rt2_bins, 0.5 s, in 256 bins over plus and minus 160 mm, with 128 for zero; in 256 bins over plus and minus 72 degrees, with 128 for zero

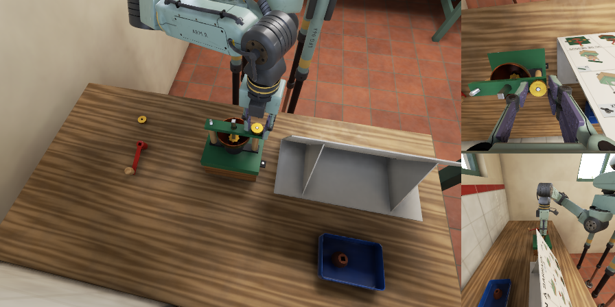R 582 -1 207, 0 0 -100, 11 99 0, 37. Base. Camera 932 11 725, -45 -11 -89, -19 98 -2

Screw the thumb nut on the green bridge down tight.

0 128 128 128 128 128 231 177 128 128 128
